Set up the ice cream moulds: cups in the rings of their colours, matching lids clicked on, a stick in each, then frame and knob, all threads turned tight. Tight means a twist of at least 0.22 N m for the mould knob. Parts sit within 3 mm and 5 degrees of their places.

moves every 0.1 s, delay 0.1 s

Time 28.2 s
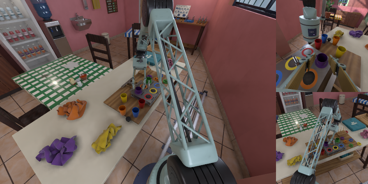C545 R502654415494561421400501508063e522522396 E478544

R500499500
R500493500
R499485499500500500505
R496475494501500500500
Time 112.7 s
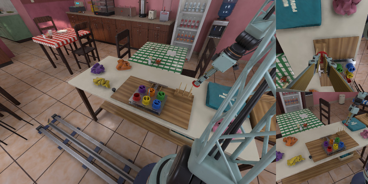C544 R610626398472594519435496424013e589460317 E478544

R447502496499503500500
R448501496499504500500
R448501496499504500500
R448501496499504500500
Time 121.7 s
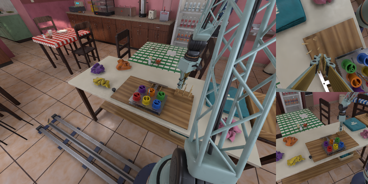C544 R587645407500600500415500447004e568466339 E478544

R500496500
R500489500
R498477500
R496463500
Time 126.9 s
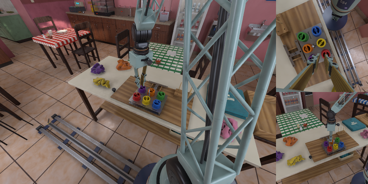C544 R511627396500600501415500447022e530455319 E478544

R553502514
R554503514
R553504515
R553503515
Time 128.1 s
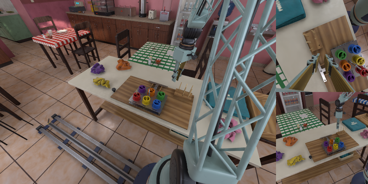C544 R578630415498600500415498447022e560461333 E478544

R539508511
R524509507
R510511503
R502507501
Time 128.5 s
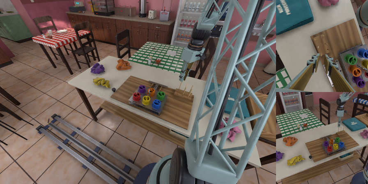C544 R592634418499600500415499447022e569466339 E478544

hold
hold
hold
hold
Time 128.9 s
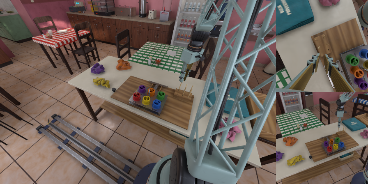C544 R592634418500600500415500447022e569466339 E478544

R500505500
R501512500
R501519500
R501521500
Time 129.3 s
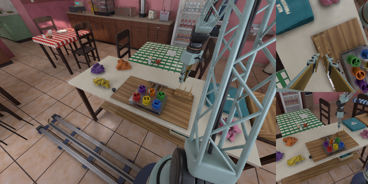C544 R593639418500600500415500447022e570468342 E478544

R501517500
R501510500
R500504500
hold
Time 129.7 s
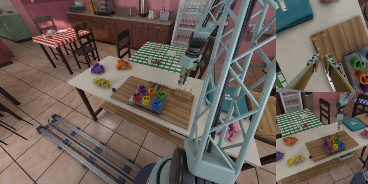C544 R593645418500600500415500447022e571470345 E478544

hold
R500500500500500500478
hold
hold
hold
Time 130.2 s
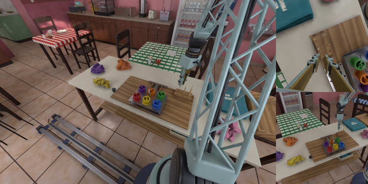C544 R593645418500600500415500447009e571470345 E478544

hold
hold
R500499500
R500493500
R499484500
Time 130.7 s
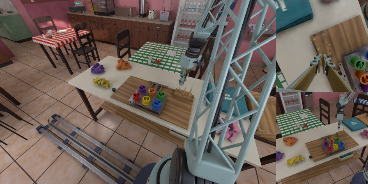C545 R593644418500600500415500447004e571470344 E478544

R494472500
R486466499
R470471498
R456482499
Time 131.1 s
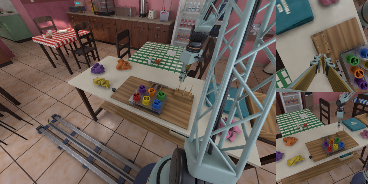C544 R590633418501600501415501447004e567465338 E478544

R448488498
R448488498
R448488498
R448489497
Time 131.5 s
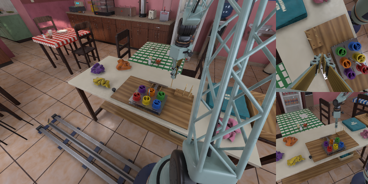C544 R569626418503600501415502447004e555460332 E478544

R448489497
R448490497
R448491498
R448491498
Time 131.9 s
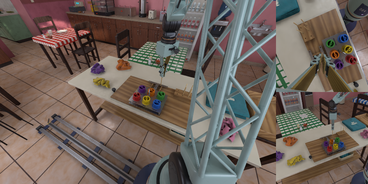C545 R543621416502600501415502447004e542458327 E478544

R447491498
R448492498
R453495498
R461498498
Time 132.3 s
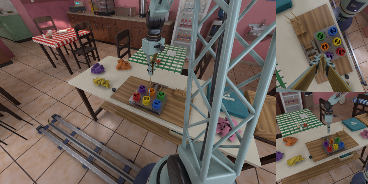C544 R520616416503600500415502447004e532457325 E478544

R475502499
R488505500
R496505500
hold
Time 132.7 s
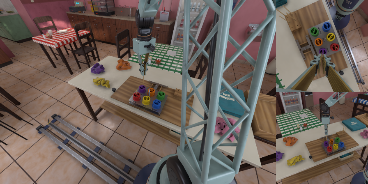C545 R511617415501600500415501447004e530458326 E478544

hold
hold
hold
R499506500
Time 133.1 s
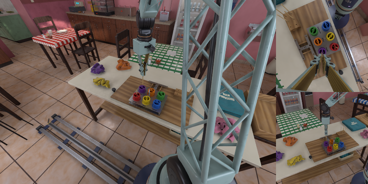C544 R511618415500600500415500447004e530458326 E478544

R498511500
R499515500
R500518500
R500526500
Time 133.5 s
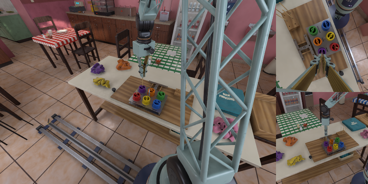C544 R510623415500600500415500447004e529460330 E478544

R500533500
R500535500
R500532500
R500522500
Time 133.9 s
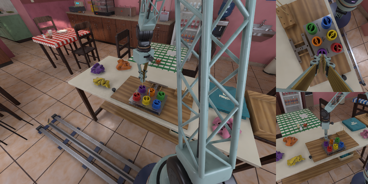C545 R510637415500600499415500447004e527465340 E478544

R500512500
R500505499
hold
hold
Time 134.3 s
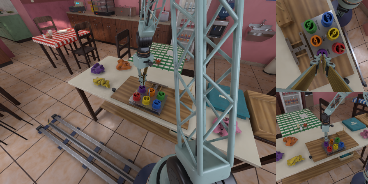C544 R510642415500600500415500447004e526467342 E478544

R500501500500500500516
hold
hold
hold
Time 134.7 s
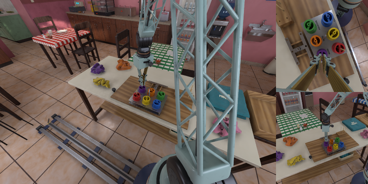C544 R510642415500600500415500447012e526467341 E478544

hold
hold
R500495500
R500488500
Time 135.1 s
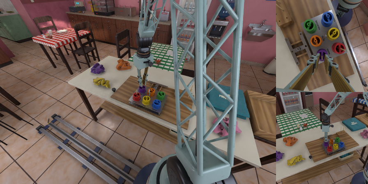C545 R510642415500600500415500447022e526466341 E478544

R504476499
R510463499
R523464496
R540482494
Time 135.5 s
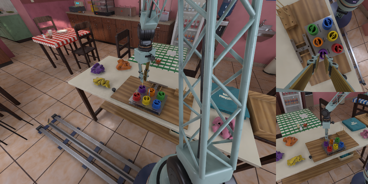C544 R515628414500600501415501447022e531460332 E478544

R552498494
R556503492
R556503492
R556503492
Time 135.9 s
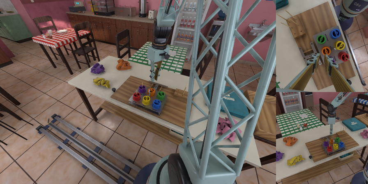C544 R539628411498600501415499447022e543458329 E478544

R556503492
R555503492
R555504492
R556504491
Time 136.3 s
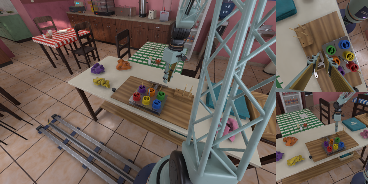C544 R563629407498600501415499447022e554458327 E478544

R556503491
R556503491
R552505492
R546507494
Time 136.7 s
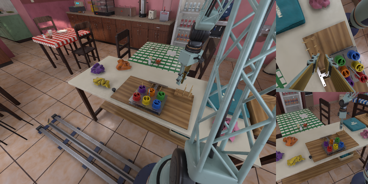C544 R587630404498600501415498447022e566459327 E478544

R534509495
R518511497
R506509499
hold
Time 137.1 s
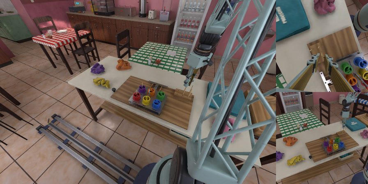C545 R597634402499600500415499447022e571461329 E478544

R500501500
R500500500500499499500
hold
hold
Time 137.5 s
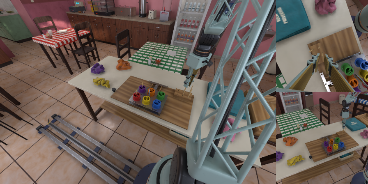C544 R597634402500600500416500446022e571461329 E478544

hold
R500506500
R501511500
R501518500
R500521499
